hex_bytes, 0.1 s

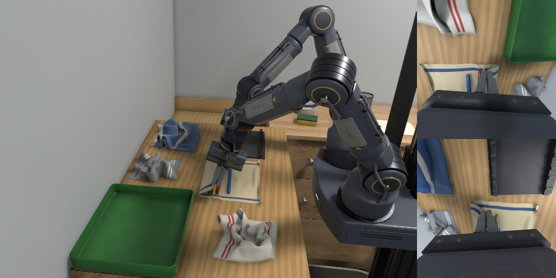R 87 637 1209, -28 96 4, 95 28 -13, 2. L 39 644 975, -27 96 3, -95 -28 13, 2. Base. Camera 706, 1 46 89, 100 -2 0

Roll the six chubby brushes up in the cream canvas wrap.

80083680F8217F7802FFF8047CB8027C8807802FEC800800800
